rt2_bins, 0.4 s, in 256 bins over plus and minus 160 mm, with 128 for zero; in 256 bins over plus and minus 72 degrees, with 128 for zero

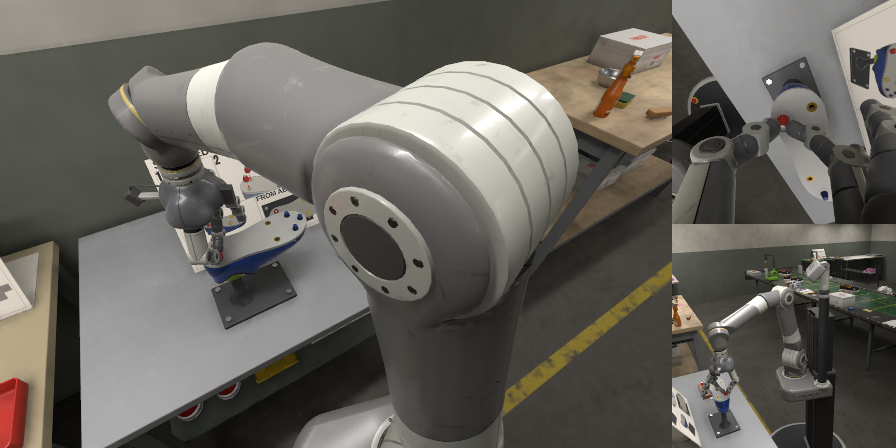R 455 266 222, 0 1 -100, 97 -22 0, 5, tips 0 -16 175, 30 95 177, 0 12 177, -30 95 176. Base. Head -14 46. Camera 18 137 694, 68 -17 -72, -24 -97 0

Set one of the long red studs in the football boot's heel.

0 128 128 128 128 129 52 255 128 128 128 128 128 128 128 128 128 128 128 128 128 128 128 128 128
